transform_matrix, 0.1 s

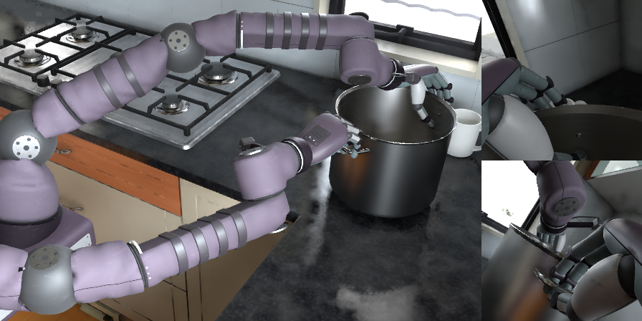R 595 511 176, 17 73 -66, 26 62 74, 0, tips 15 40 138, 23 44 141, 5 40 138, -12 45 136, -27 44 120. L 722 759 168, 51 22 -83, -20 -91 -36, 31, tips 15 -11 140, 21 -63 140, 5 -51 140, -12 -55 136, -28 -54 121. Camera 907 -376 789, -42 70 -58, 85 52 1
right matrix: -0.952 0.258 0.166 0.595 0.294 0.616 0.731 0.511 0.086 0.744 -0.662 0.176; gripper: 0.000; thumb: 0.015 0.040 0.138; index: 0.023 0.044 0.141; middle: 0.005 0.040 0.138; ring: -0.012 0.045 0.136; little: -0.027 0.044 0.120
left matrix: 0.837 -0.200 0.509 0.722 -0.351 -0.910 0.219 0.759 0.420 -0.362 -0.832 0.168; gripper: 0.031; thumb: 0.015 -0.011 0.140; index: 0.021 -0.063 0.140; middle: 0.005 -0.051 0.140; ring: -0.012 -0.055 0.136; little: -0.028 -0.054 0.121

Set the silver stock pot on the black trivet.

right matrix: -0.952 0.257 0.164 0.593 0.293 0.618 0.730 0.510 0.086 0.743 -0.664 0.174; thumb: 0.018 0.068 0.126; index: 0.018 0.027 0.132; middle: 0.004 0.037 0.136; ring: -0.011 0.042 0.134; little: -0.027 0.044 0.121
left matrix: 0.838 -0.181 0.514 0.722 -0.349 -0.903 0.250 0.760 0.419 -0.389 -0.820 0.168; gripper: 0.016; thumb: 0.019 -0.042 0.133; index: 0.020 -0.046 0.134; middle: 0.005 -0.042 0.136; ring: -0.012 -0.052 0.135; little: -0.028 -0.053 0.121
